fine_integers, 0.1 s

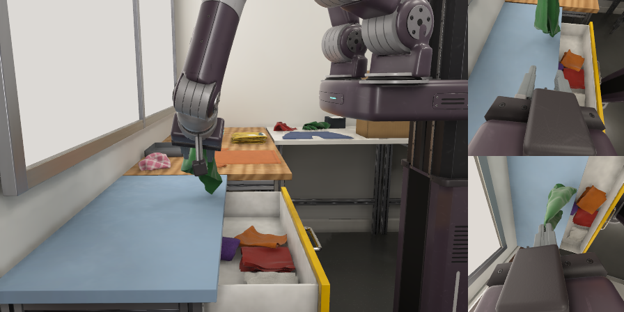R 469 -66 1141, 29 -1 -96, -91 -31 -27, 2. L 458 171 983, 8 -82 -57, -99 0 -13, 40. Base. Camera 376 994 1136, 1 -98 -19, -100 -1 -1
46949,-6551,114115,-23886,17380,-3543,219,45778,17125,98339,16152,-17295,9881,3973,0,0,0

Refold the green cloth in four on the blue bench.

46948,-6550,114121,-23880,17389,-3543,291,45786,16227,98026,16079,-17034,9834,3373,-12,-7,-1
